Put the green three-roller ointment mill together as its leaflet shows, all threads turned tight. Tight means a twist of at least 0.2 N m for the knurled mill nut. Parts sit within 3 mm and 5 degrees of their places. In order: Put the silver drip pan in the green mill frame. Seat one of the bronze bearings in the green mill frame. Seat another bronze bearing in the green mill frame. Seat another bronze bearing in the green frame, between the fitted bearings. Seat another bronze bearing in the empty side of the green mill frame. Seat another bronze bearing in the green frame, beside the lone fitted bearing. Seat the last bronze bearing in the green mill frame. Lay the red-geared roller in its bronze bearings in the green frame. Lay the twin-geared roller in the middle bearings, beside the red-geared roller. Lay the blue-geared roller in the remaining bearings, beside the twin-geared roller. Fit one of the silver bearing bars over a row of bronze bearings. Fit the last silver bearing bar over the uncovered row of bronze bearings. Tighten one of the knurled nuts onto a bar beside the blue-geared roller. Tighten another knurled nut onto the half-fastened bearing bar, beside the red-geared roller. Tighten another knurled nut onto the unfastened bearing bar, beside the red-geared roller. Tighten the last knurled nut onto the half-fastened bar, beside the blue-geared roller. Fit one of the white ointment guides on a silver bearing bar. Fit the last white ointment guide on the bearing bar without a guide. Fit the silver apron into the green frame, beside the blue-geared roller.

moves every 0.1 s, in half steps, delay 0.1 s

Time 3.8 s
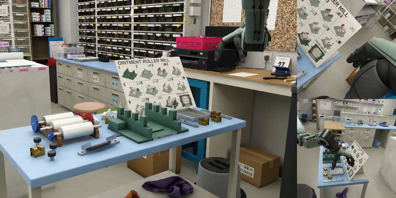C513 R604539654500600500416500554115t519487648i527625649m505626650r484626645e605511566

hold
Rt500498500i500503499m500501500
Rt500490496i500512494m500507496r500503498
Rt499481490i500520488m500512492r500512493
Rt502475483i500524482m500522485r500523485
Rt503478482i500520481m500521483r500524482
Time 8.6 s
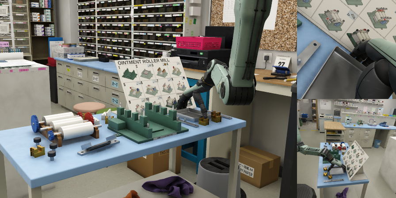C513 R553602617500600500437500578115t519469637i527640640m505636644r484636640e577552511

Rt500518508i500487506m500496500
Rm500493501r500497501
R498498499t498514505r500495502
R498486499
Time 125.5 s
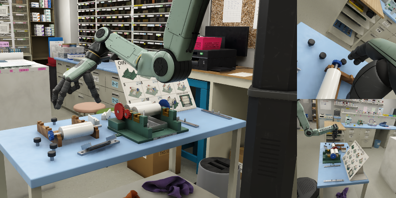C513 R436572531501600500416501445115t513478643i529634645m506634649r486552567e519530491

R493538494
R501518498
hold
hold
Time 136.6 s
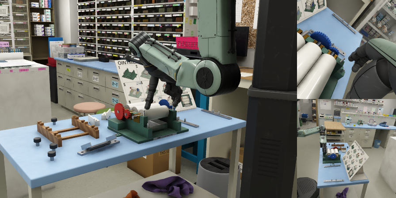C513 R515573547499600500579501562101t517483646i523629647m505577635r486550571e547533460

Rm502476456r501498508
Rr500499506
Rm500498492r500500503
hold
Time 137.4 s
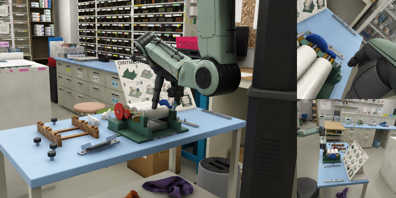C513 R524573552499600498574502567070t520494649i520613652m507553590r486549580e547533456

R571496544499472496500t500510500
R568496547499468496500t500510500
R565498551499466496500t500511500i500498499
R564500555500464494500t500512500i500494500
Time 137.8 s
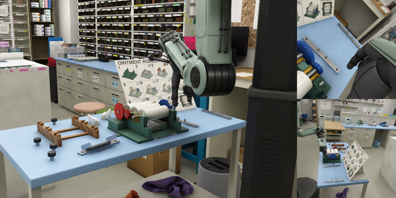C513 R540572563502600496557502582055t520506649i520609650m507553590r486549580e542533455

R563500558500462494500t500511500i500490500
R560500562500458494500t500503500i499489500
R558502563502456492500t500503500i499495500
R557502567502456492500t500502500i500496500
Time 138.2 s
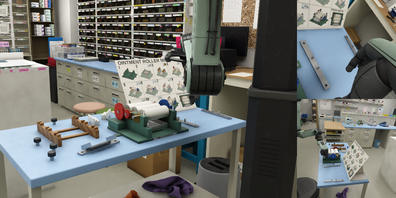C513 R553573576508600496528501596041t520515649i519597650m508553590r486549580e538534464

R555504571500454494500t500506500i501495500m500500499r500500499
R555504573502452494500t500499500i500499500r500499500
R555506579502452492500t500501500i500498500
R557510588502450492500t500499500i500501500
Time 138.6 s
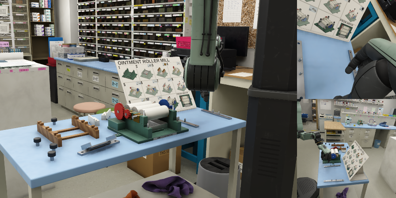C513 R566574593513599500492501600038t520517649i520595650m508553589r486548580e542533482

R556512592504450493500
R549514588504454493500r500501500
R542516582503460495500
R536520574503468497500
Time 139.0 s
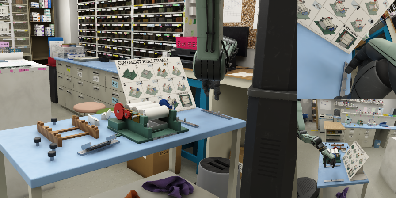C513 R577577613517598507458501591037t520517649i520595650m508553589r486549580e553527504

R528526564503476497500
R524530558503480497500
R518534548502484499500
R511536530
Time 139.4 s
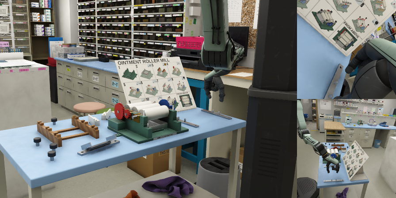C513 R583584626517598511443501582037t520517649i520595650m508553589r486549580e560519519

R505534514
R499518502
hold
hold
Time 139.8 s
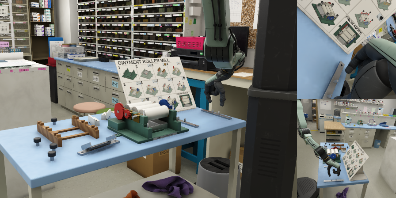C513 R584588628517598512443500582037t520517649i520595650m508553589r486549580e561517521

hold
hold
hold
R499500502
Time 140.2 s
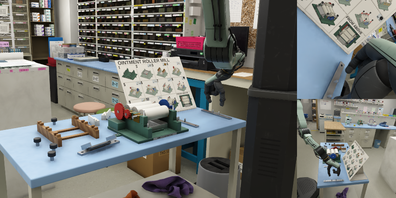C513 R584589628517598512443500582037t520517649i520595650m508553589r486549580e561517521

hold
hold
hold
R501524502
R505546503
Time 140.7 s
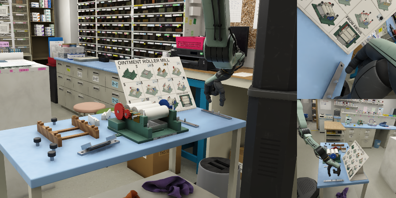C513 R584589628517598512443500582037t520517649i520595650m508553589r486549580e562516522

R507550504
R507544506502498501500
R503526503
hold
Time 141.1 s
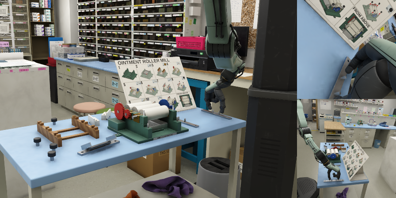C513 R585600629517598512442500582037t520517649i520595650m508553589r486549580e564513527

hold
hold
hold
Rt500503500i500497500
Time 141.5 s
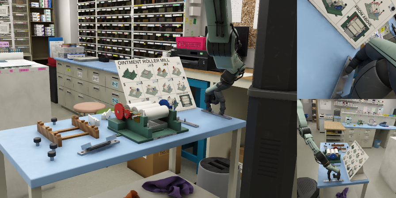C513 R585600629517598512442500582037t520517649i520595650m508553589r486549580e564513527

Rt500505500i500495500
hold
Rt500504500i499495500
Rt500504500i499495500
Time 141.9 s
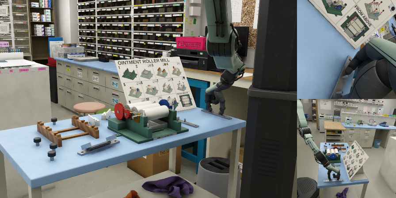C513 R585600629517598512442500582032t519521649i520591650m508552589r486549580e564513527

R500502500t500504500i500495500m500500501
Rt500504500i500494500
Rt500505500i500494500
Rt501505499i501495499
Rt501514497i502486497m500500497r500500497
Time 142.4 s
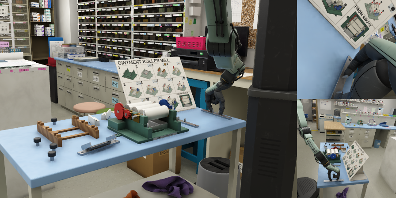C513 R585600629517598512442500582026t519524649i519587650m508552590r486549580e564513527

Rt502523495i503477494m500500496r500500496
Rt502526494i503475493
R500492500t503526494i504474493m500500496r500500497
R500474500m500500496r500500497
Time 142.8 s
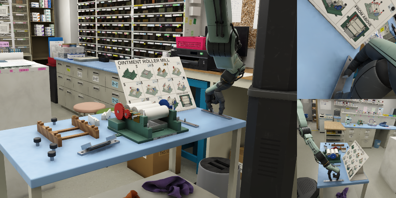C513 R585599629517598512442500582024t519525649i520585650m508552585r486549576e564513526

R495454497r500500497
R485438488t502526493m500500496r500501497
R476434481m500500496r500501497
R464440474
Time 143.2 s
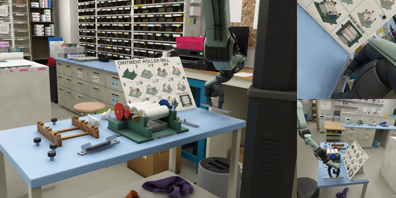C513 R582587627517598513442499582024t520526649i520585650m508552580r486550572e560518519

R449450466m500500497r500501497
R441454459
R429456450498498499500m500501498r500501497
R415460438
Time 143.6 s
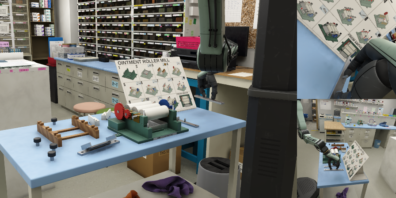C513 R569577618517598512442500581024t520526648i520585650m508553577r486551569e552526508

R405464431499498502500
R399470427
R398476427500498500500
R398480427
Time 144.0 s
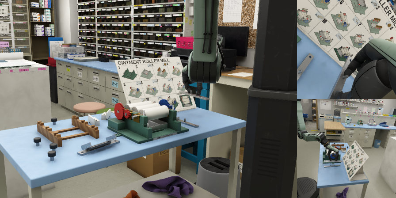C513 R547570602517598513441500581024t520526648i520585650m508553576r486551567e543532490

R396484426498496501500
R396486426
R398490427499498502500
R398492427499498502500
